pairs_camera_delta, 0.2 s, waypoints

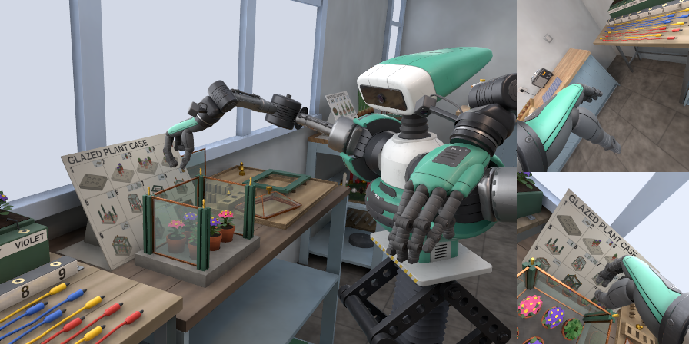R -213 -24 1255, -12 95 29, -91 -22 36, 12, tips 15 33 124, 24 60 125, 6 61 125, -10 40 65, -21 40 58. L 227 92 647, -4 97 26, 81 -12 57, 96, tips 15 12 123, 21 -106 124, 4 -106 125, -13 -107 122, -28 -104 102. Base. Camera 550, 5 -96 -26

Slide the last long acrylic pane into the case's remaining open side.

R: position x=-4 y=-25 z=+51 grip=+1 thumb thumb_x=+0 thumb_y=+0 thumb_z=+0 index index_x=+0 index_y=+0 index_z=+0 middle middle_x=+0 middle_y=+0 middle_z=+0 ring ring_x=+0 ring_y=+0 ring_z=+1 little little_x=+1 little_y=+0 little_z=+1 | L: position x=+0 y=-1 z=+1 rotation rx=-0.1 ry=+0.0 rz=+0.0 | base forward=+0 left=+0 turn_left=+0.0
